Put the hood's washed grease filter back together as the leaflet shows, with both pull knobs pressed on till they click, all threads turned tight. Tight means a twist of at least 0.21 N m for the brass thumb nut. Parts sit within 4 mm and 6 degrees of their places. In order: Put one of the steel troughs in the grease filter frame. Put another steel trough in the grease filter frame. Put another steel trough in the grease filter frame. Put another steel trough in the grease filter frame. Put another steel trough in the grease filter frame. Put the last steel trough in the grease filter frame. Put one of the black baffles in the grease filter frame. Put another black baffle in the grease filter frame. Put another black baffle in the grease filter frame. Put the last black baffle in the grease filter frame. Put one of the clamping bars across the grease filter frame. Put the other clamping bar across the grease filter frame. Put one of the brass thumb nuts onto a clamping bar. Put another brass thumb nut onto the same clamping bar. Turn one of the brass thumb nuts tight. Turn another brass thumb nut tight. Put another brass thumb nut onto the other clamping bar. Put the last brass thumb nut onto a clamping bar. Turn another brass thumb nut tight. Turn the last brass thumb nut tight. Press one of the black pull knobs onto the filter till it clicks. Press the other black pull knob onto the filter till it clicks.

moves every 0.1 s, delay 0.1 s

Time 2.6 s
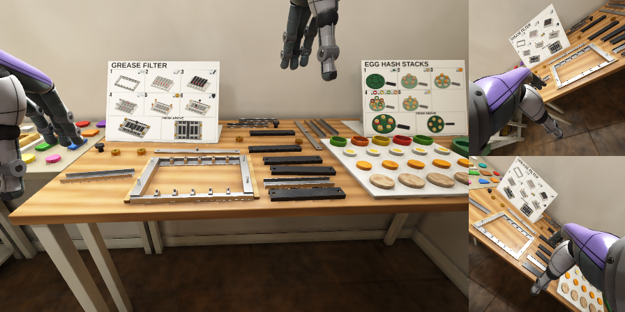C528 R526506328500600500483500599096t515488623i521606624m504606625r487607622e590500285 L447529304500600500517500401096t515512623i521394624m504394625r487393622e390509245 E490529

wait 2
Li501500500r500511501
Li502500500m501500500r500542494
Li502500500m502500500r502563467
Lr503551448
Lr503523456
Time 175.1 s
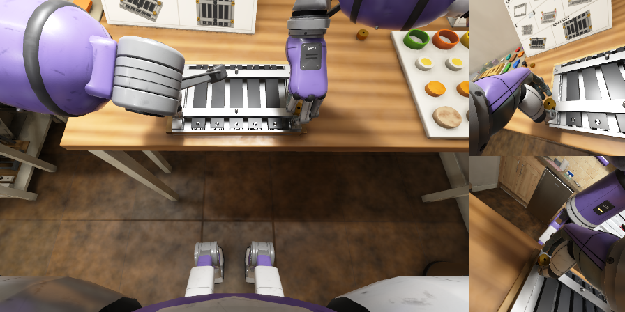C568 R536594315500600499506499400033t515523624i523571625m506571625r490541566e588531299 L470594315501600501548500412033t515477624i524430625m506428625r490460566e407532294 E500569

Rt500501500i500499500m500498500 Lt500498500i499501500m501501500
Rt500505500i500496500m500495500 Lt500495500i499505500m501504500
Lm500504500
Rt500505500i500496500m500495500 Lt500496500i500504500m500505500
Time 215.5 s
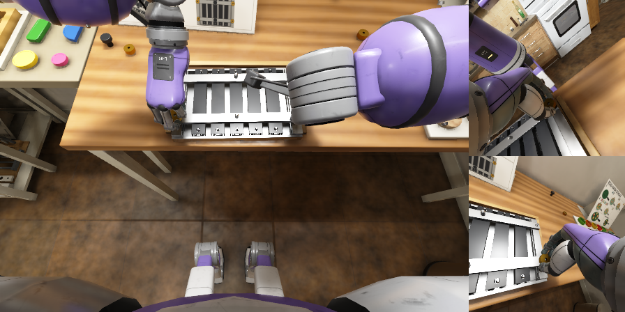C568 R536595312500600500553500585019t515530624i524563625m506565625r490543556e597538291 L470595311501600500512500599020t516472625i524438625m506437625r489457556e417524301 E500569

R501500499500497500500t500499500i500502500m500501500 L499500499500497501500t500501500i500498500m500498500
R501500499500483500500t500498500i500502500m500502500 L499500500500484501500t500501500i500497500m500497500
R500500500500468500500t500498500i500502500m500503500 L499500500501469500500t500501500i500497500m500497500e481499489
R500500500500458500500t500492500i500508500m500507500r500498504 L500500500501458500500t500506499i500492500m500492500r500501504
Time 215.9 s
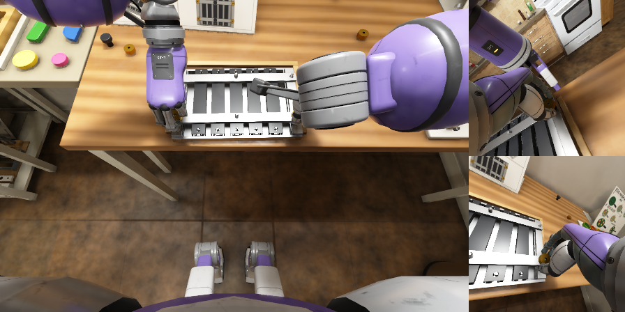C568 R536595312500600500538500593025t515527624i524565625m506567625r490543556e599536289 L470595311500600500495500600025t516475625i524435625m506435625r489457556e415525300 E500569

R500500500500453500500t500491500m500505500r500499505e538480462 L500500500500453500500t500506499r500501505
R501499499500450500500t500494500r500499505 L500500501500451500500t499504499m500494500r501501505
R501498499500449501500t500499500m500501500r500499506 L500500501500450500500t499501500i500498500r501501505e467498471
R500499500500452501500 L500500500500453500500i500499500r500501505
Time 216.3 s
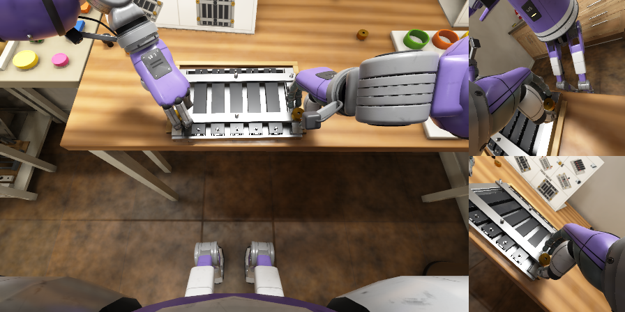C568 R536595312501600499469501595039t515519624i524573625m506573625r490542561e614529275 L470595311499600500431500572038t515481624i524428625m506427625r490458561e402525291 E500569

R500499501500456501500r500499504e509481485 L500499501500457499500r500501504e474494472
R500499501500460502500 L500500501500461499500t500499500
R500498502500463502500 L500500501500464499500
R500498502501471501500 L500499501500472499500
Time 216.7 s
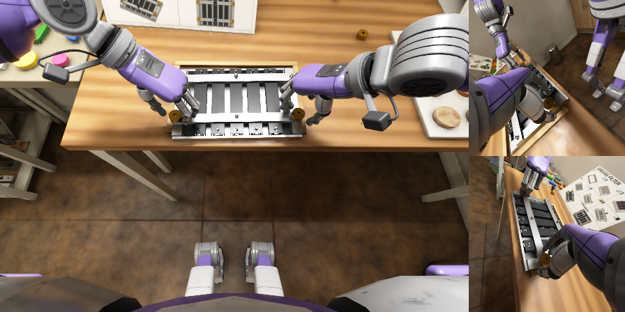C568 R536595312501600499418502558038t515520624i524573625m506573625r490540566e619521268 L470595311500600499401500517038t515480624i524427625m506427625r490460566e391523280 E500569

R500498502501486501500 L500499500501486500500
hold
L500500500500500500500
hold
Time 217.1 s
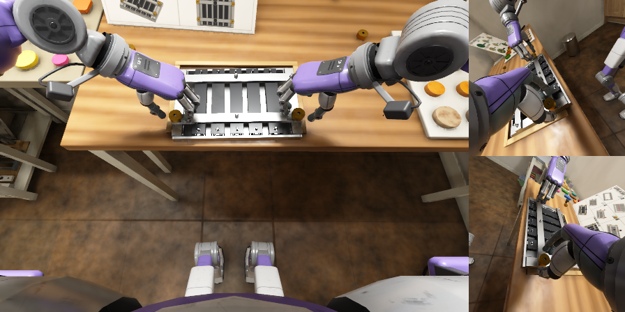C568 R536595312500600500409500541038t515520624i524573625m506573625r490540566e618519269 L470595311500600500400500498038t515480624i524427625m506427625r490460566e388522275 E500569

hold
R499500499t500505500i500495500m500495500 Lt500496500i500504500m500504500
R498500499 L499501501m500505500
Rt500505500i500495500m500495500 Lt500496500i500504500m500505500
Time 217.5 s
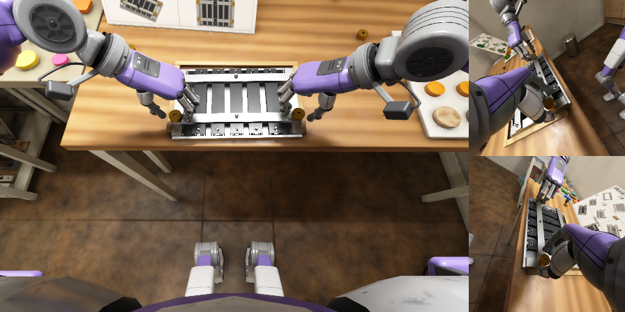C568 R536595312500600500409500541033t515523624i524571626m506571625r490540566e618519269 L470595311500600500400500498034t515478624i524429625m506429625r490460566e388522275 E500569

Rt500504500i500495500m500495500 Lt500496500i500504500m500505500
Rt499504500i500495500m500495500 Li500504500m500505500
Rt499500500i500494500m500495500 Lt500496500i500504500m500505500
Ri500494500m500495500 Lt500496500i500499500m500505500
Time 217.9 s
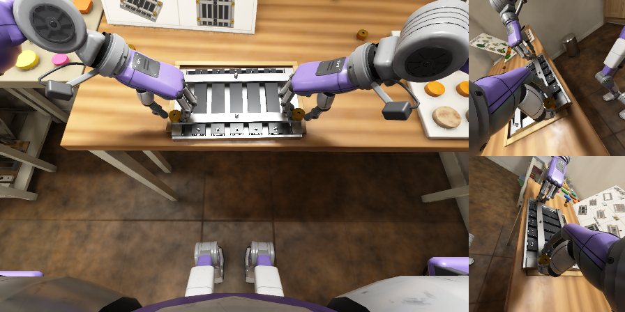C568 R536595312500600500409500541023t515526625i524564626m506565626r490540566e618519269 L470595312500600500400500498025t515474624i524433625m506435625r490460566e388522275 E500569

Ri500494500m500499500 L500500500t500496500i500499500m501500500
Rt500507499i499497499m500497499 Lt500501500i500501500m500501500
R501501500500502500500t502520495i498493497m500492496r500500498 L500500500500502500500t501490497i499507498m500506497r500500499
R501501499500513500500t502525492i498491496m499489495r500500497 L500500500500514500500t502479493i498513497m499512495r500500497
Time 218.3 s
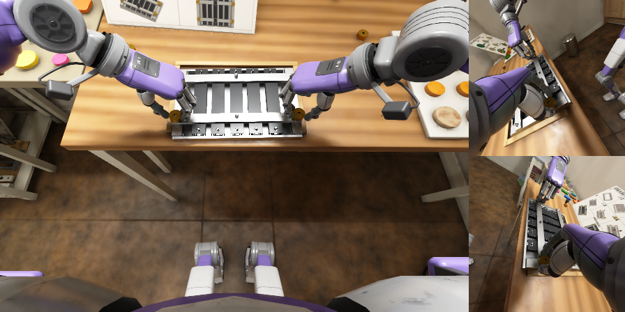C568 R536595312500600500409500542021t515526625i524561626m506563626r490540566e618519269 L470595312500600500400500499023t515472624i524433626m506436626r490460566e388522275 E500569

R501501500500526500500i498490496 L500500500500527500500t503471488i498516495m499515493e511502516
R501500500500535500500t503522493i498488496m499487495r500500497 L501500500500534500500t501477492i498513496m500512495r500500497
R501500501500539500500t505525491i498487495m500485493r500500497 L501500499500538500500t500482494i499511497m500509496r500500497
R501500501500542500500t506527490i498486495m500482492 L501500499500542500500t499482494e525503527
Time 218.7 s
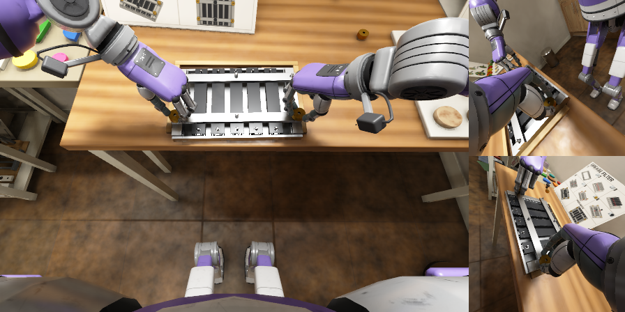C568 R536594311500600499433500574018t512529624i524560625m506564626r490540562e619522267 L470594312500600500408500539018t517469624i524434625m506438625r490460562e393523281 E500569

R502500501500547499500t508530489i497486495m499481492r500500497 L501500499500546501500t499479493i498513496m500510496r500500497
R502500501500549499500t509530488m498481491e475514536 L501500499500548501500t498476491i498514496m501511495e533500529
R503500501501546499500t511530488m497480491r500501497 L500500498500545501500t497473489i498515495m501512494r500499497
R503500500501541499500t513530488 L499499498500540501500i498516495
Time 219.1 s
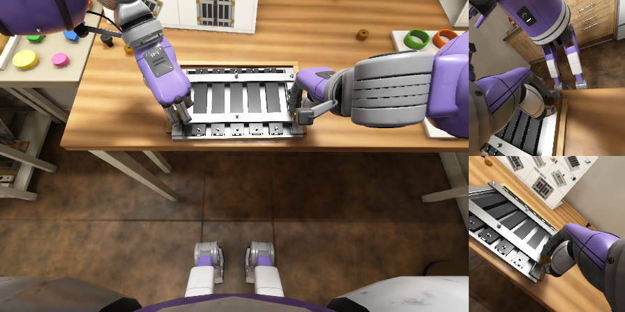C568 R535594312499600500495500600017t508530624i524558625m508565626r490541559e613529277 L471594312501600500454500589017t521469624i524435625m505439625r490460559e405524293 E500569

R504500499500534499500e473510527 L499499498500533501500t494473489r500499498e523497514
R504500499499529499500t518530488r500501499 L498499498500528501500t492474489m501511495r500499499
R504500499499525498500 L497499498500525501500
R504500499499520498500t521530488r500501499 L497499499501519502500t488474489i497517494m501509495r500499499
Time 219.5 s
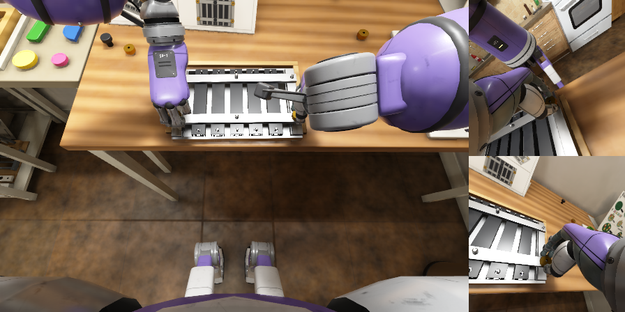C568 R535594312498600500540500591015t505530623i524557625m506564626r490542557e601534289 L471594311501600499498501600016t525468623i524434626m505441625r490458556e415524300 E500569

R504500500499512498500 L497499499501511502500
Rt523531487 Lt484474489i498517494
R504500500500503499500 L496499499
Rt525532486 L496499499500501501500t482473488m501507496
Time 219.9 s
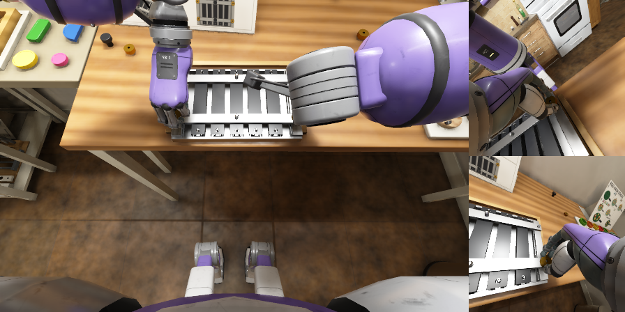C568 R535594312499600500552500586015t505530623i524556624m506564626r490543556e597536292 L471594311501600500511500599016t526469623i524434625m505442624r490457556e418524301 E500569

hold
Rt515522493i498493497m499487494 Lt490481494i499511497m501505498
Rt504505499i499498499m500497499 Lt497496499i500503499m500501499
Rt500499500i500501500m500501500 Lt500501500i500499500m500499500
Rt500499500i500502500m500502500 Lt500501500i500498500m500498500
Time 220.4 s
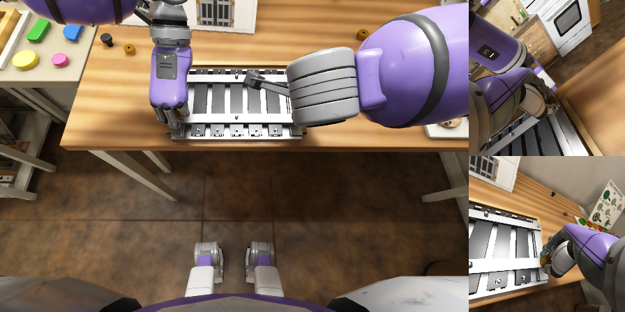C568 R535594312499600500552500585016t504529623i524556624m505564626r490543556e597536292 L471594311501600499511500599016t526469624i524434625m505442625r490457556e418524301 E500569

Rt501499500i500503500m500503500 Lt499502500i500498500m500497500
Ri500502500m500503500 Lt499502500i500497500m500498500
Rt503496500i500509500m500506500r500499502 Lt497506500i500493500m500490500r500501502
Rt508493501i499512501m500507500r500499505 Lt493507500i500495500m501487500r500501505
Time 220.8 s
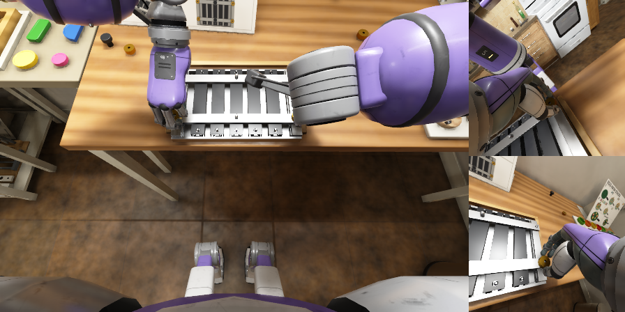C568 R536594312500600500554500584023t504525623i525560624m506566626r490543556e597536292 L470594311500600499512500599022t526472624i524432625m504438625r490457556e418524301 E500569

Rt510494501m501505500r500498507 Lt492505500i500498500m502490500r500501506
Rt507498501r500498506 Lt493502500m502497500r500501506
Rt503501500i500502500r500499505 Lr500501505
Lr500501504
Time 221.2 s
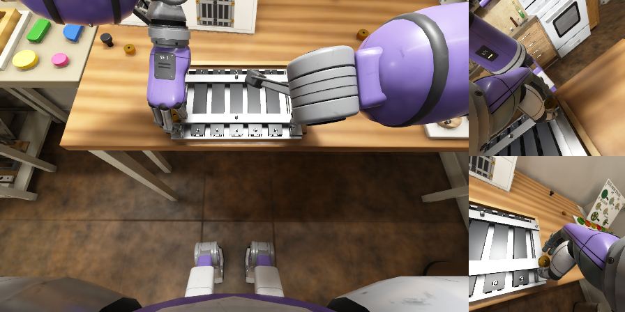C568 R536594312500600500554500584038t514519624i524571625m506573626r490540563e597536292 L470594311500600500512500599036t518478624i524428625m506427625r490459562e418524301 E500569

R500499500 L500499500t499500500
R500497500r500500501e500492502 L500496500
R501494500e500488502 L500492500
R500489500 L500487501
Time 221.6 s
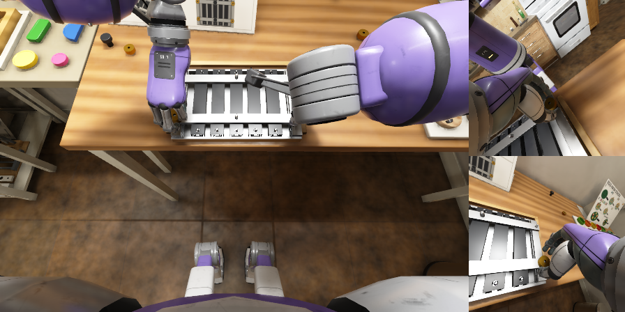C568 R536594312500600500554500584037t514521624i524572625m507573626r490540566e597535292 L470594311500600500512500599036t516479624i524428625m507428625r490460566e418524301 E500569

R501485502500499500500 L498483503500497500500
R505483507500497500500 L494483508500491500500
R511484513500495500500 L490486514500484500500e489491494
R518489522500491500500 L485492521500477500500e487494493
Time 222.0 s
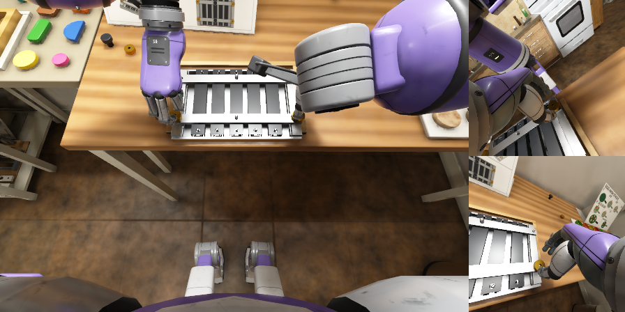C568 R537588313500600500552500586037t514521624i524572625m507573626r490540566e599531292 L469587313500600500506500600036t516479624i524428625m507428625r490460566e416521300 E500569

R523495530500488500500 L483498526500472500500e486501492
R527498535500486500500 L481500528500470500500e486503491
R529500537500485500500 L480500529500469500500e487502491
R530500538500485500500 L479500529500469500500e488501491
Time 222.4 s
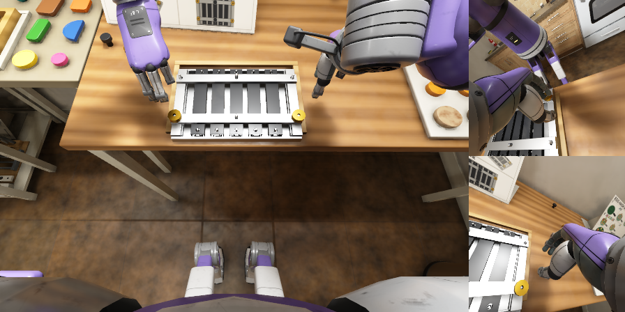C568 R546585325500600500537500593037t514521624i524572625m507573626r490540566e609525281 L462585323500600500467500594036t516479624i524428625m507428625r490460566e410520297 E500569

R530500538501485500500 L480501528500469500500
R530500538501485501500 L481500529501469500500
R530501539501485501500 L480500529501469500500
R529500538501485500500 L481500528500470500500
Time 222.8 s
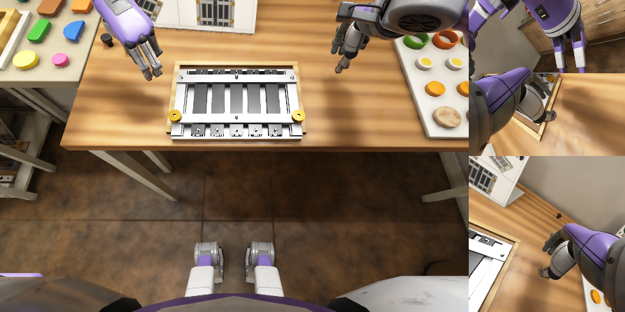C568 R560585342500600499515501599037t514521624i524572625m507573626r490540566e616524272 L453585336500600500427500568036t516479624i524428625m507428625r490460566e405521293 E500569

R530500538500485500500e500495501 L480500528500469500500e494500495
R529500537500485500500 L480500528501470500500e494498496
R530500538501485500500 L480500529501469500500e494499495
R529502538501485500500 L481501528500469500500
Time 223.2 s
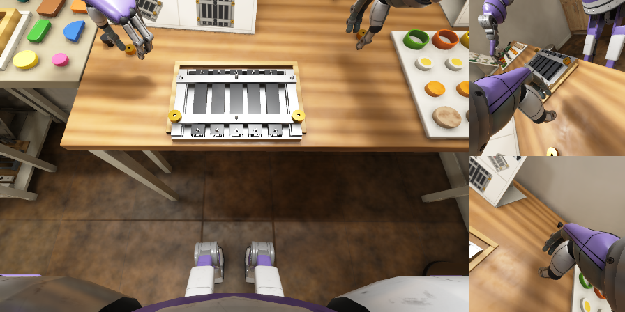C568 R573585358500600499492501600037t514521624i524572625m507573626r490540566e616523273 L444585349500600500404501527036t516479624i524428625m507428625r490460566e403522291 E500569

R529502538501485500500 L481500528501469500500
R525506532500487500500 L482503526501472501500
R521510528501489500500 L483508524500474501500
R516516520501492500500 L488516518500480500500
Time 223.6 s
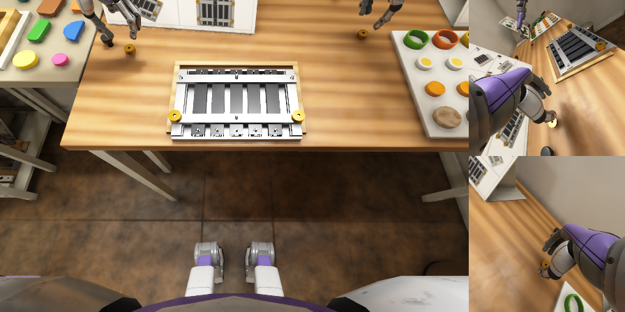C568 R585586374500600499470501596037t514521624i524572625m507573626r490540566e610525281 L436586361500600500402500482036t516479624i524428625m507428625r490460566e401523290 E500569

R511519513501495499500 L492520512501487500500e501506500
R505515506 L496517506501494500500
R501510502 L499511502
R501505500500500500500 L500506500
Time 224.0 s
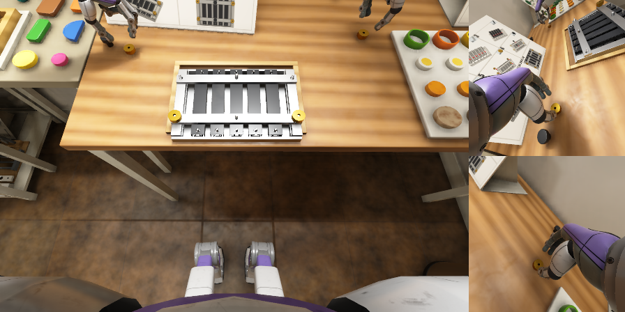C568 R590593380500600500462500593037t514521624i524572625m507573626r490540566e604531286 L432593367500600500408500461036t516479624i524428625m507428625r490460566e402526290 E500569

hold
hold
R499505500t501500500i500501500 L500505500500500501500t499501500i499499500m500499500
R500510500500500499500 L500510501
